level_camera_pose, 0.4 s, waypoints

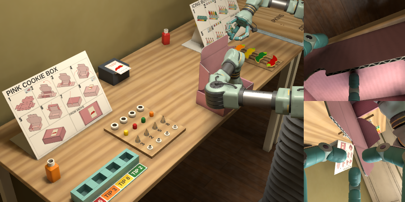R 390 877 1716, -53 61 -59, 5 -67 -74, 25, tips 0 -21 132, 18 10 133, -17 10 132. L 382 1104 1504, 7 100 0, -54 4 -84, 81, tips 0 49 146, 42 -24 146, -41 -24 146. Base. Camera 1123, 1 59 81, 100 -1 0
R598719679447561441505433426025t500500500i500500500m500500500 L596776626507600500446504416081t500500500i500500500m500500500 B500500500

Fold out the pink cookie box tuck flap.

R589719671446561442505434425025t500500501 L596778626509600499447504415083t500498500m492500502
